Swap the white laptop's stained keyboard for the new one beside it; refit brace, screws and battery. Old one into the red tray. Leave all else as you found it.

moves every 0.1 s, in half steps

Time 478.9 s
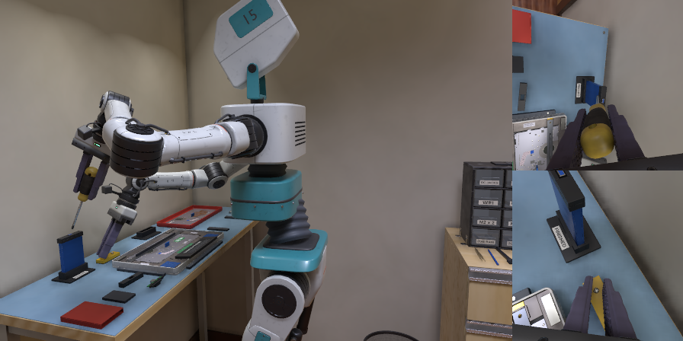C509 R371611536459586470441500581016e459556599 L381551495454587520412452506033e444516417

hold
hold
hold
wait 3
R500488500e500502496
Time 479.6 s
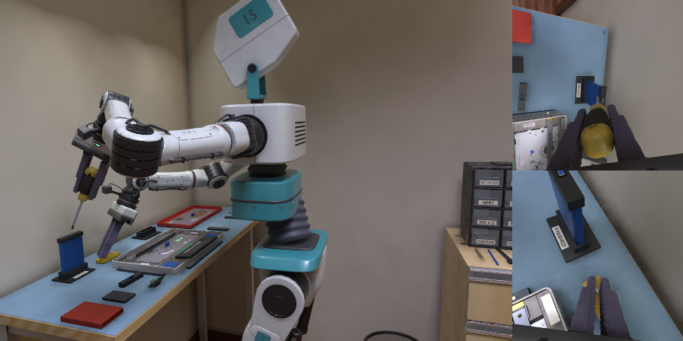C509 R371611536459586470441500581008e459556599 L381551495454587520412452506033e444516417

R500476500
R504460498
R510452493
R537464480
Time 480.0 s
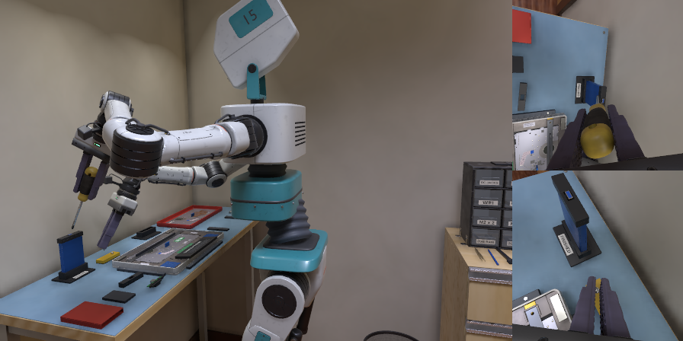C509 R373602535459586470441500581008e459555600 L381551495454587520412452506033e444516417

R566482466
R580494459
R579500457
R570512462
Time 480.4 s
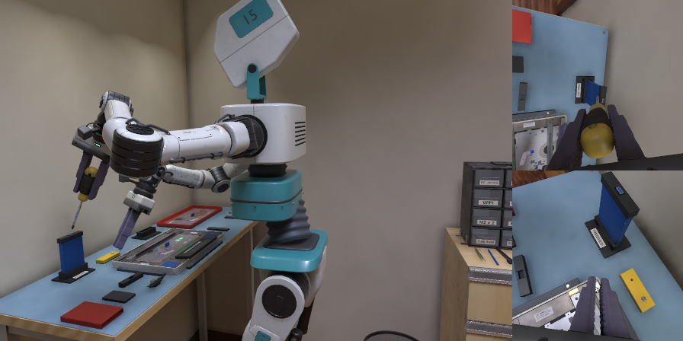C509 R390601525459586470441500581008e463561602 L381551495454587520412452506033e444516417

R552522471
R531526484e506508504
R512526493e500498508
R502516500e498498504
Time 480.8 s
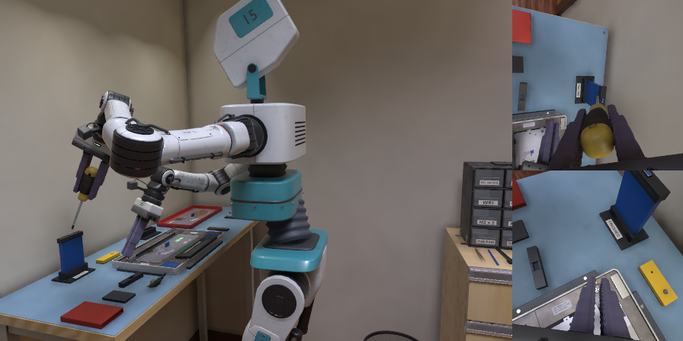C509 R396606522459587471441500581008e465563602 L381551495454587520412452506033e444516417

hold
R500500500500500500500
hold
hold
R500504500
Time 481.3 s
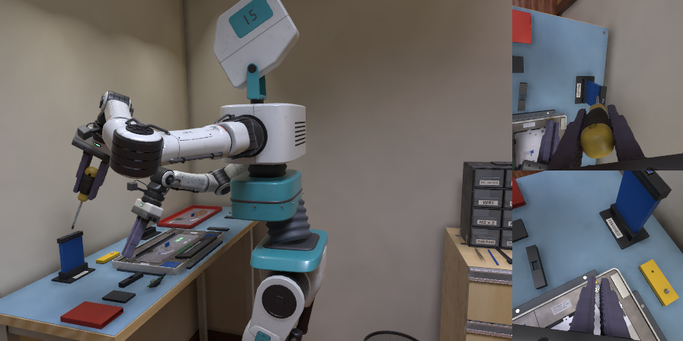C509 R396606523460587470441500581008e465563603 L381551495454587520412452506033e444516417

R500510500
R500512500
R500510500
R500506500
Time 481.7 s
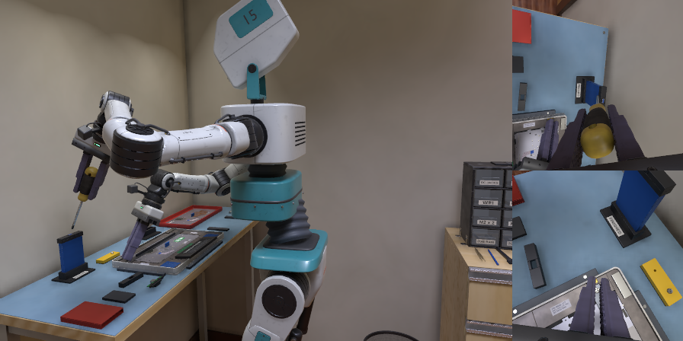C509 R396609522460587470441500581008e465564603 L381551495454587520412452506033e444516417

hold
hold
R500502500500500500510
R500502500500500500508
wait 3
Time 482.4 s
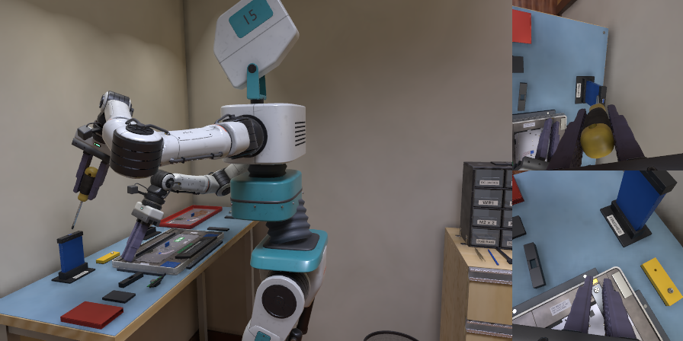C509 R396609523460587470441500581016e466564603 L381551495454587520412452506033e444516417

hold
R500492500
R500478500
R494466504
R485460515
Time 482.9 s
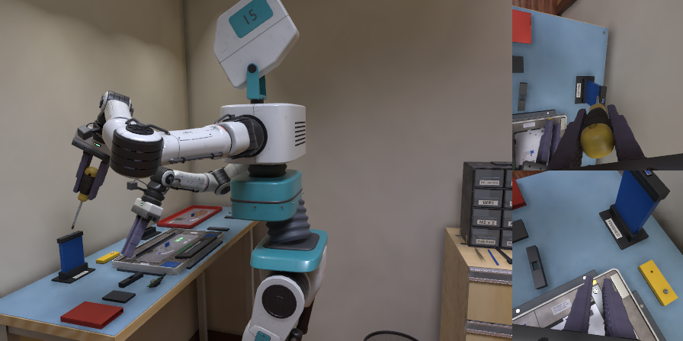C509 R396605523460587470441500581016e464563603 L381551495454587520412452506033e444516417

R468466532
R451482551
R438494564
R436498568
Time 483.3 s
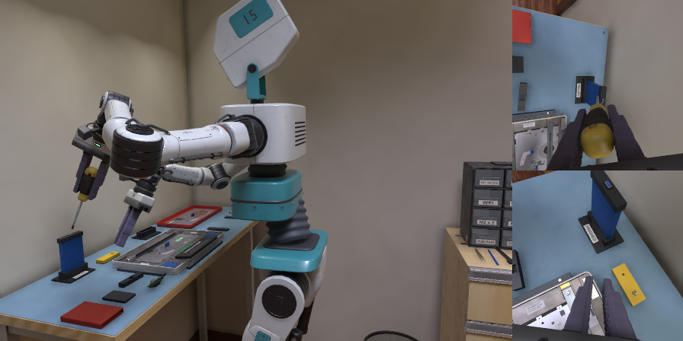C509 R386600533460587470441500581016e461558608 L381551495454587520412452506033e444516417

R442504562
R451516553
R466524536
R483528517
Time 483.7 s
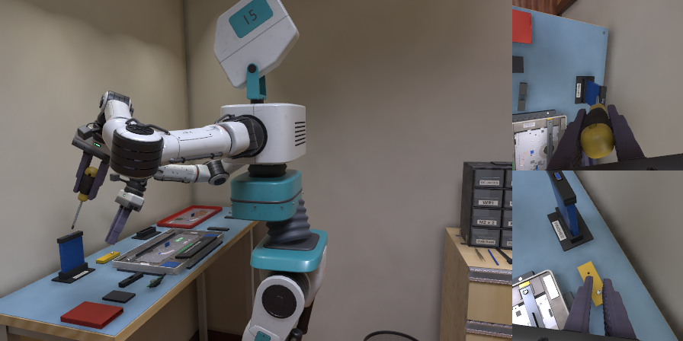C509 R375603545460587470441500581016e460555610 L381551495454587520412452506033e444516417

R496522504
hold
R500502500
hold
hold
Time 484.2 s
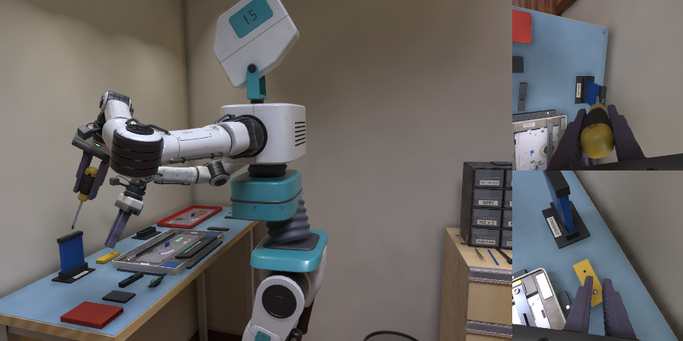C509 R374606545460587470441500581016e461556610 L381551495454587520412452506033e444516417

R500510500
R500520500
R502522500
R502518500
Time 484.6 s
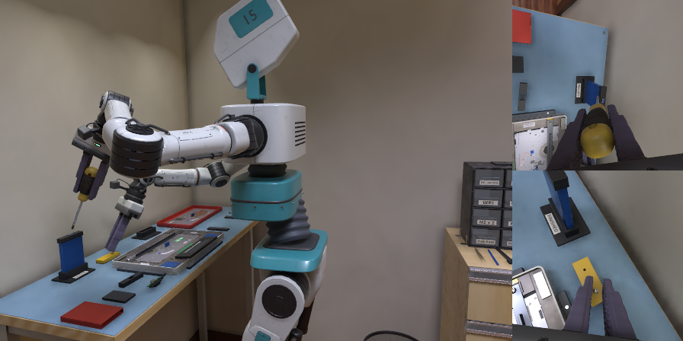C509 R374609545460587470441500581016e461557610 L381551495454587520412452506033e444516417

R500510500
hold
hold
R500500500500500500484
hold
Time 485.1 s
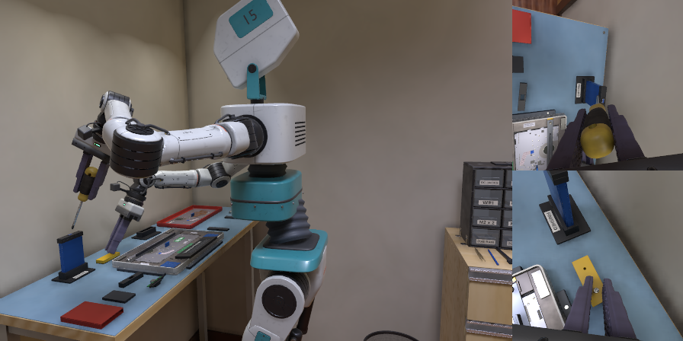C509 R374611545459587471441500581016e462557610 L381551495454587520412452506033e444516417

hold
hold
hold
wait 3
R500488500
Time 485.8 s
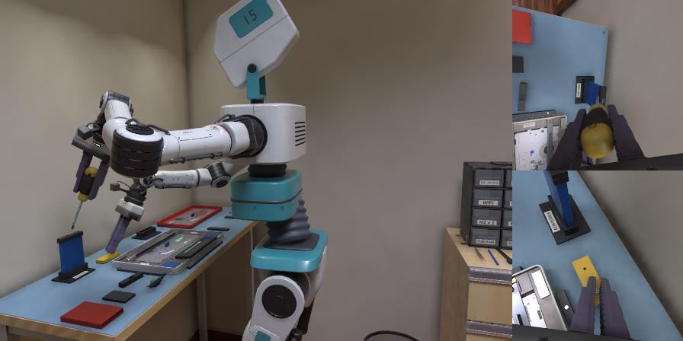C509 R374611545460587470441500581008e462557610 L381551495454587520412452506033e444516417

R500472502
R506456508e497492510
R517448517e503496524
R539466544
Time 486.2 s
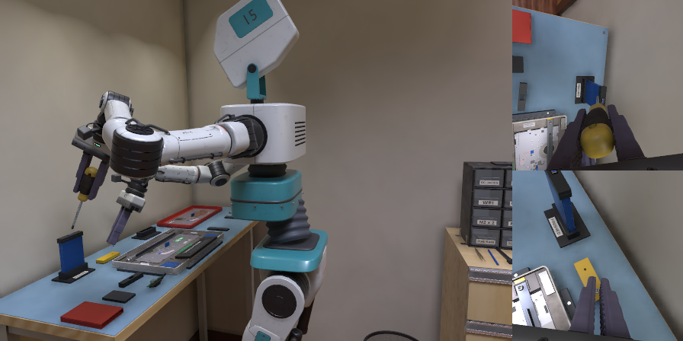C509 R376602547459586471441500581008e461556613 L381551495454587520412452506033e444516417

R560488566
R571500576
R573502578
R571504578
